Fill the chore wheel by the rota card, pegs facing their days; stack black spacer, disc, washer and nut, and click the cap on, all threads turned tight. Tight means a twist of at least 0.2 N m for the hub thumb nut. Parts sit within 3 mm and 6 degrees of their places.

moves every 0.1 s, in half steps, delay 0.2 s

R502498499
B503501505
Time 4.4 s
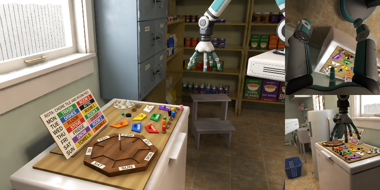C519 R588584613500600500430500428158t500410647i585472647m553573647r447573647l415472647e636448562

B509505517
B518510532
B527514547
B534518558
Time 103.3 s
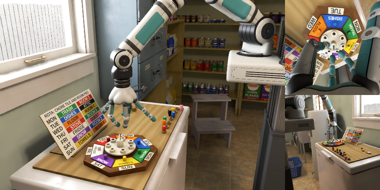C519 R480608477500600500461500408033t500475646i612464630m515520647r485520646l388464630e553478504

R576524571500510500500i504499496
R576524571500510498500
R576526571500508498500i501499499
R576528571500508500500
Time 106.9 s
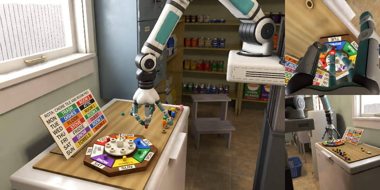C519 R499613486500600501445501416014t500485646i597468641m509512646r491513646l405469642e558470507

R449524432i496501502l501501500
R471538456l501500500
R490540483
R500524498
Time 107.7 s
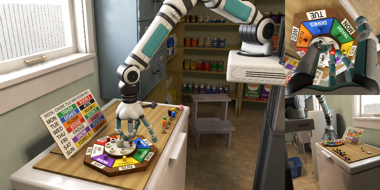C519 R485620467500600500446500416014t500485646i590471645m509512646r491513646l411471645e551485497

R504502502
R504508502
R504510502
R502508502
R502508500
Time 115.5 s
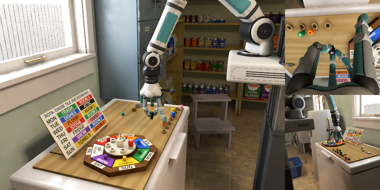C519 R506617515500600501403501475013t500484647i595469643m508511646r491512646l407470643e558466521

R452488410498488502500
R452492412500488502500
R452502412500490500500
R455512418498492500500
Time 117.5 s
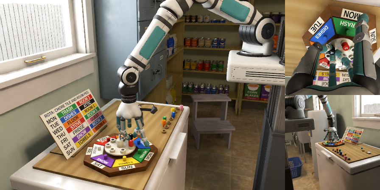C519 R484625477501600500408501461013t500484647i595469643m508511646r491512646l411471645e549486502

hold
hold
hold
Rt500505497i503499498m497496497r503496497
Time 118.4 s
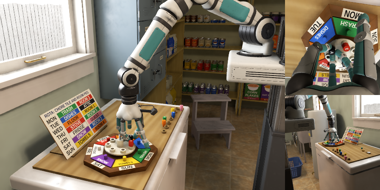C519 R484626477501600500408500461016t500483647i595469643m509512647r490513647l411471645e548487502

Rt500495499i504499497m504505499r497504499l494498497
Rt500493500i510497493m505506500r496506500l487496492
Rt500495500i513496491r497505500l485495491
Ri513496490l485495490
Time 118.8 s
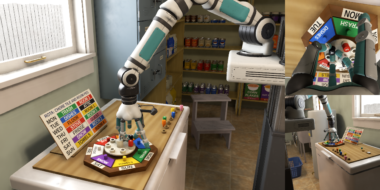C519 R484626477501600500408501461022t500480647i596469642m510515646r489515646l408470644e548487501

Ri509497493r499501500l488496491
Ri504499496
R502486500i504499497l496499496
R502466500i503499497l498499498
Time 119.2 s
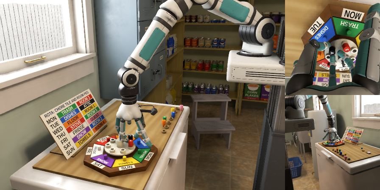C519 R484626477501600500408501461031t500476647i610465632m514519647r486519646l390464632e548487501

R511452513l498499498
R524446537500502500500l497499497
R535454560500504500500i504499496l498499498
R547470578500506500500l499500499
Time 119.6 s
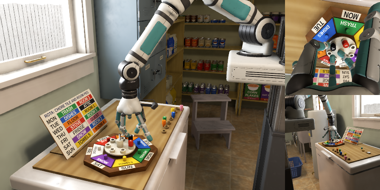C519 R486619479500600500408500461031t500476647i610465632m514519647r486519646l388464630e551483503

R554486591500510500500
R556494593502512500500
R554500593502512500500
R554502593500512500500
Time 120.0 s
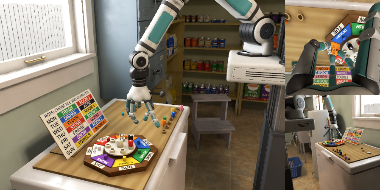C519 R495613496500600499406500467031t500476647i611464631m514519647r486519646l387464629e556471511

R556500593500512498500
R556500593500512498500
R556502593502514500500
R556502593502514500500
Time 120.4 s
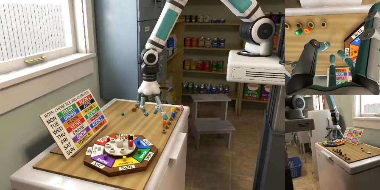C519 R507614516500600500403500476031t500476647i611465631m514519647r486519646l387464629e560465521

R556500593500512500500
R554500593500512500500
R554502593502512500500
R554502593502512500500
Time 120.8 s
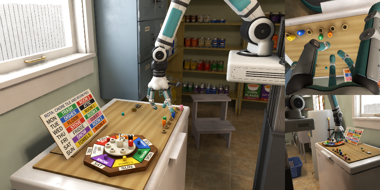C519 R519614536500600499401500485031t500476647i611465631m514519647r486519646l387464629e563461532

R556504593502512498500
R556510593500512498500
R552522588500512500500
R547540582502508500500
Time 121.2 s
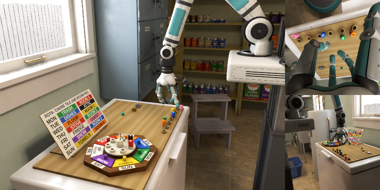C519 R530616556500600500400500494031t500476647i611465631m514519647r486519646l387464629e567459544

R537550561502504500500
R521552531502502500500
R507538511
R502516500
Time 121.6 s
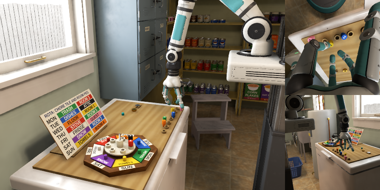C519 R539625572500600500400500500031t500476647i611465631m514519647r486519646l387464629e566463557

hold
R504498500500500500500
hold
hold
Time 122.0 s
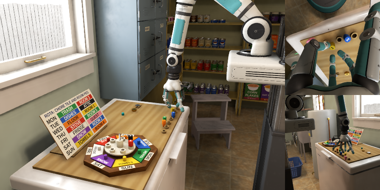C519 R539628572500600500400500500031t500476647i611465631m514519647r486519646l387464629e564467560

R500510500
R500522500
R502526500
R502524500
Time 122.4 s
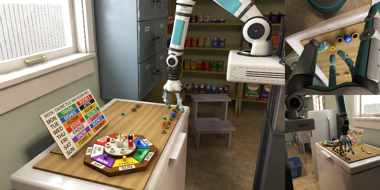C519 R539630572500600500400500500031t500476647i611464631m514519647r486519646l387464629e563468560

R502514500
hold
hold
hold
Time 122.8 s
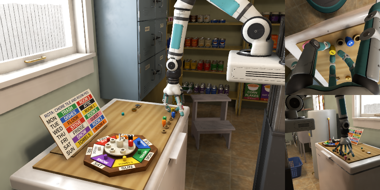C519 R539634572500600500400500500031t500476647i611465631m514519647r486519646l387464629e560472562

Rt500505499i502499498m497497499r502497500
Rt500506499m496496499r503496500
Rt500506500m497496500
Rt500505500m498496500r503496500
Rt500504500m498496500r503496500
Rt500505500m497496500r503496500
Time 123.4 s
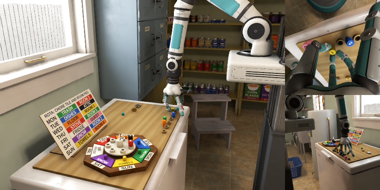C519 R539634572500600500400500500022t500482646i611464631m511516646r488516647l387464629e560472562

Rt500501500m497496500r503496500
R504500500t500503498m498498498r502498498l501500501
Rt500507495i499500501m496495496r504495496l504501504
Rt500512493i495501504m495493494r505493494l506502505
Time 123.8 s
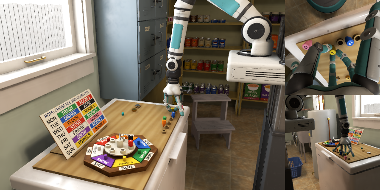C519 R539634572500600500400500500016t500485647i611464631m510513647r490514648l387464629e560472561

R500488500t500511494i493502506l506502506
R500468500i493502506l506502505
R492452485i494502505l506502505
R476446461i495502504l506502505
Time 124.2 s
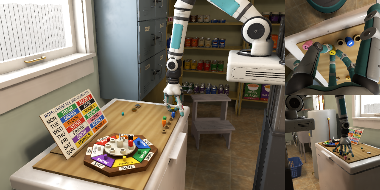C519 R539634572500600500400500500014t500486646i607465634m509512646r491513646l392465634e560472561

R459450439l506502504
R448462426
R443474419
R443480417i499500501l504501502
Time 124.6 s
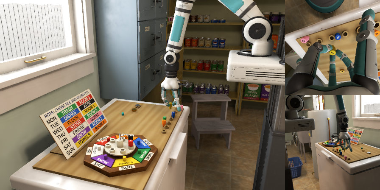C519 R534623564500600500400500500014t500486646i601467639m509512646r491513646l399467639e564464553

R443482417l505502503
R441484417
R443486417l505501502
R443484417
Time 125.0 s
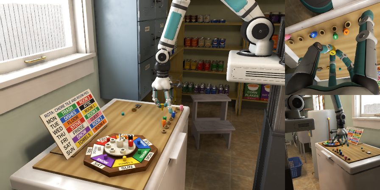C519 R521618546501600501400501500014t500486646i600468640m509512646r491513646l404469642e562463539

R443484417l503501501
R443484417l503501501
R443484419
R443484419
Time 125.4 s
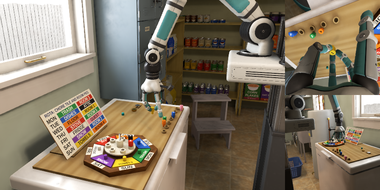C519 R508615528501600501400501500014t500486646i600468640m509512646r491513646l409470644e559465528

R443484419
R445484417
R443486417
R443492417
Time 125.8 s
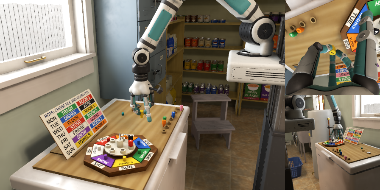C519 R495612510501600501400501500014t500486646i600468640m509512646r491513646l411471645e556469519

R445504421
R448524426
R462538443
R481544470
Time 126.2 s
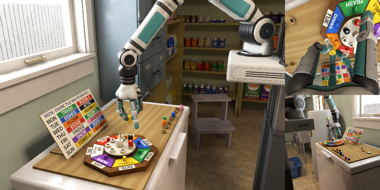C519 R482611491501600501400501500014t500486646i600467640m509512646r491513646l411471645e552477510

R495534491
R502516502
hold
hold
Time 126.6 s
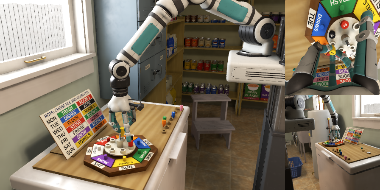C519 R476620483501600501400501500014t500486646i600467640m509512646r491513646l411471645e547487506

hold
R502500500
R502504500
R504508500
R504510500
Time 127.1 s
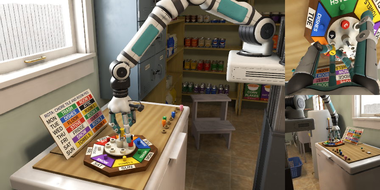C519 R476621483500600500400500500014t500486646i600467640m509512646r491513646l411471645e547488506

R502510500
R502508500
R502508502
R504508502
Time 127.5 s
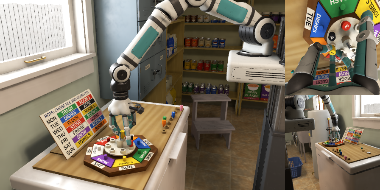C519 R476623483500600500400500500014t500486646i600467640m509512646r491513646l411471645e546490505

R504506500
R504502500
hold
hold
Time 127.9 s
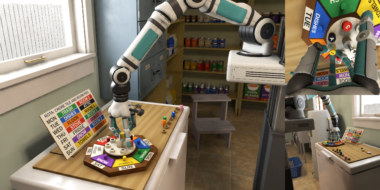C519 R476626483500600500400500500014t500486646i600467640m509512646r491513646l411471645e545491505

Rt500505497m497497498r502496498
Rt500501500m500500501r500499500
Rt500499500m500501500r500501500
Rm501501500r500501500
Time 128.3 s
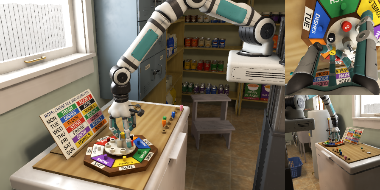C519 R476626483500600500400500500014t500486646i600467640m509512646r491513646l411471645e545491505

Rt500499499r500501499
Rt500498499i501500499m501501499r499501499l498500499
Rt500494500m503504500r497504500l497499499
Rt500493500i507498494m504505500r496505500l487496493
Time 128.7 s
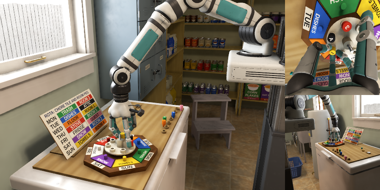C519 R476626483500600500400500500018t500484646i600467640m510514646r490514646l411471645e545491505

Ri510497492m503504501r497504501l484495491
Rt500497501i510497492l485495490
R502486502i507497494l488496491
R502466502i504498496m500501500l492497493
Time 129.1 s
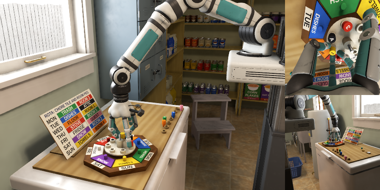C519 R476626483500600500400500500029t500477646i605466636m513518646r487518646l400468640e545491505

R513450514
R530444534i502500498
R548454558500502500500l498500498
R562472575500504500500
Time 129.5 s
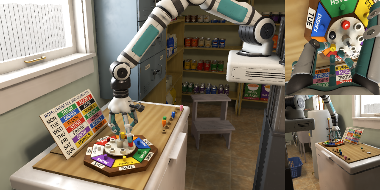C519 R477620484500600500400500500031t500476647i611463630m514519647r486519647l389464630e547486506

R569490582500504500500l498499498
R571498585500504500500l497499497
R571502585500504498500
R571502587500504498500l499500499
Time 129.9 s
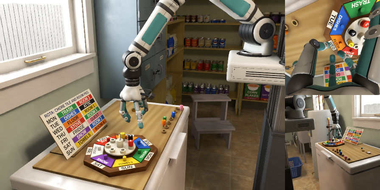C519 R489614499500600500400500502031t500476647i613464629m514519646r486519647l389464631e554473514

R571502587500506500500l499500499
R573502585502506500500
R573506585l498499498
R571510585500504498500
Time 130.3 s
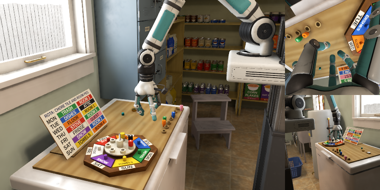C519 R504614517500600499400500506031t500476647i613464629m514519646r486519647l389464631e558465523

R567522582
R562538575502504500500
R548550556
R527552529
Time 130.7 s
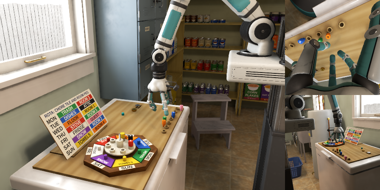C519 R519617535500600499400501509031t500476647i613464629m514519646r486519647l387463629e561462533

R511540511
R504518504
hold
hold
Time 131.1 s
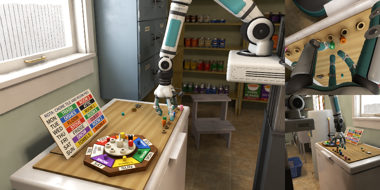C519 R525628543500600500400500510031t500476647i613464629m514519646r486519647l387463629e556468539

R504508500t500502500m499499500r501498500
R504520500t500506500m497496500r503496500
R502526502r503496500
R502524502t500506500m497496500r503496500
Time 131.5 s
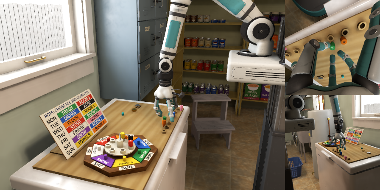C519 R525629543500600500400500510031t500476647i613464629m514519646r486519647l387463629e555469539

R502514500t500506500m497496500r503496500
R502504500t500506500m497496500r503496500
Rt500506500m497496500r503495500
Rt500503498m499498498r502498498
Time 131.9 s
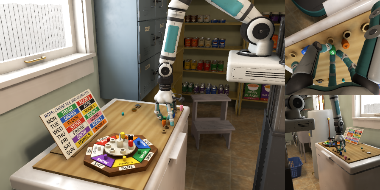C519 R525634543500600500400500510019t500484647i613464629m511515647r489515647l387463629e552473539

Rt500507495i498500502m497495496r504495496l502501502
R504496502t500511493i495501504m495492495r506492494l505502505
R502478500t500512493i494502505m494492495r506491494l507502507
R500456498t500511494i494502505l507502506
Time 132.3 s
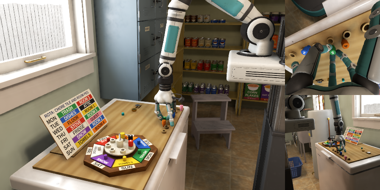C519 R525634543500600501400500510016t500485647i613464629m510513647r491514647l387463629e552473539

R486434482500502500500i494502505l507502506
R468426464i494502505l506502505
R450438446498504500500i494502504
R439456435498506500500i494502504l503501502
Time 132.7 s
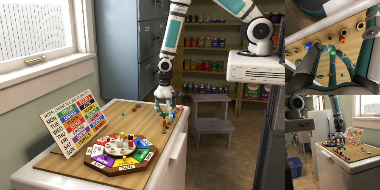C519 R524626542500600501401500511014t500486647i606466635m509513646r491513646l395466637e557467538

R432470428500508500500i494502504
R430480424500508500500i493502504
R430484422500508500500i493502504
R430486424498508502500i493502504
